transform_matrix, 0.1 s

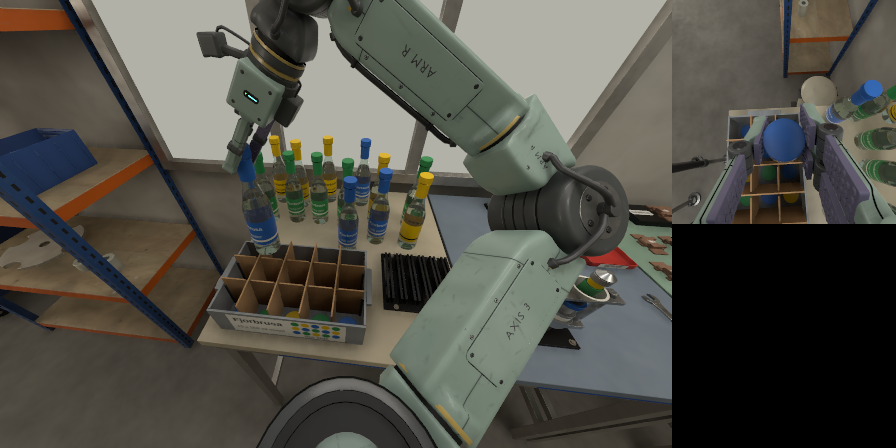R 566 203 344, 4 57 -82, 100 -6 1, 29. Base. Head 6 42. Camera 240 9 508, 74 8 -67, 11 -99 0
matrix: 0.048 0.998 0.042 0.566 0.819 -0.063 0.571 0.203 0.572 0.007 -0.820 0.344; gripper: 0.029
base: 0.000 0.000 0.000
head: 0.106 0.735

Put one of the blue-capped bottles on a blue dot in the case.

matrix: 0.031 0.999 0.020 0.515 0.820 -0.037 0.571 0.229 0.571 -0.002 -0.821 0.346; gripper: 0.001
head: 0.104 0.734
